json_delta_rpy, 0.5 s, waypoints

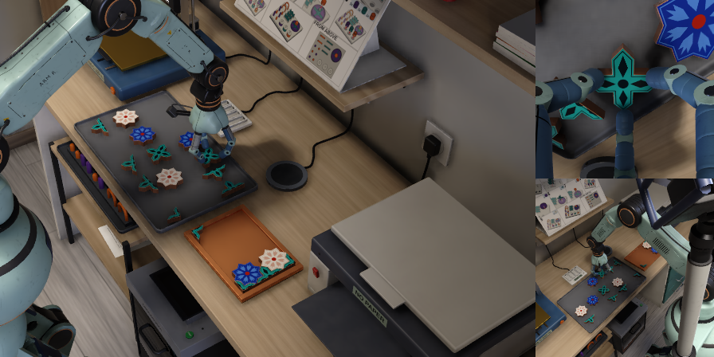R 537 51 33, 0 0 -100, 95 30 0, 44, tips 0 -30 146, 27 15 146, -26 15 146. Base. Camera -239 -1265 1372, 43 59 -68, 82 -57 3

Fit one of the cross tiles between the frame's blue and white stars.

{"arm": {"position": {"x": 0.6, "y": 0.2, "z": 19.9}, "grip": 0.20, "thumb": {"thumb_x": 0.0, "thumb_y": 5.3, "thumb_z": -1.7}, "index": {"index_x": -7.9, "index_y": -3.8, "index_z": -2.6}, "middle": {"middle_x": 7.3, "middle_y": -3.7, "middle_z": -2.4}}, "base": {"forward": -0.1, "left": 0.1, "turn_left": 0.0}}
